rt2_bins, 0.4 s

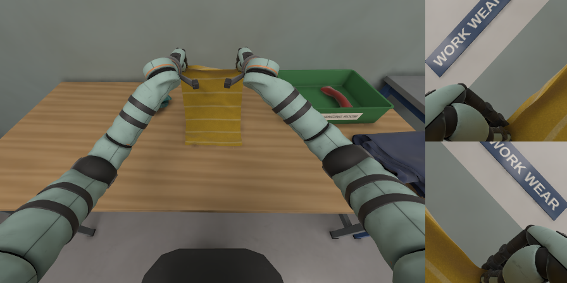R 719 -95 257, 65 4 -76, 76 5 65, 0, tips 13 32 105, 18 41 105, 6 41 106. L 717 100 255, 65 -4 -76, -76 5 -65, 0, tips 12 -33 105, 18 -43 106, 4 -41 104. Base. Head 0 43. Camera 153 0 541, 62 0 -78, 0 -100 0

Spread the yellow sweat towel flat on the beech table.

0 132 128 178 130 103 128 253 128 128 128 128 128 128 128 128 128 133 128 178 126 101 129 255 128 128 128 128 128 128 128 128 128 128 128 128 128 128
